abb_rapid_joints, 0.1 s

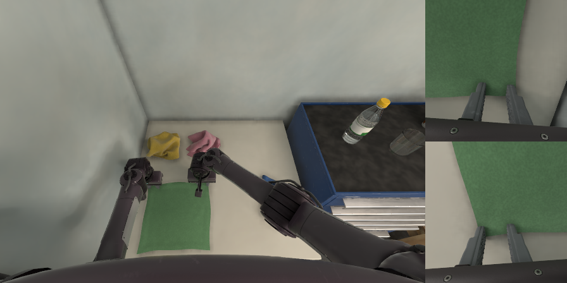R joints 36 -9 -54 31 -34 -52 80, 488 43 816, 8 0 -100, 0 100 0, 29. L joints 5 0 6 68 1 -68 -7, 476 260 816, 9 0 -100, 0 100 0, 28. Torso joints 943. Base. Head 0 54. Camera 126 1 1644, 58 0 -81, 0 -100 0
T_ROB_R: MoveAbsJ [36.4,-9.4,-53.9,30.7,-33.7,-52.2,79.9], vmax, fine, tool0;
T_ROB_R: g_MoveTo 29.0;
T_ROB_L: MoveAbsJ [5.3,-0.3,6.1,68.3,0.6,-68.2,-6.7], vmax, fine, tool0;
T_ROB_L: g_MoveTo 27.5;
Set_torso [942.8];
Set_base [0.0,0.0,0.0];
Set_head [0.0,54.4];

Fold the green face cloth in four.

T_ROB_R: MoveAbsJ [36.4,-9.6,-54.3,30.2,-33.1,-51.7,79.6], vmax, fine, tool0;
T_ROB_L: MoveAbsJ [5.6,-0.3,6.0,67.6,0.5,-68.2,-6.8], vmax, fine, tool0;
Set_base [0.1,0.0,0.0];
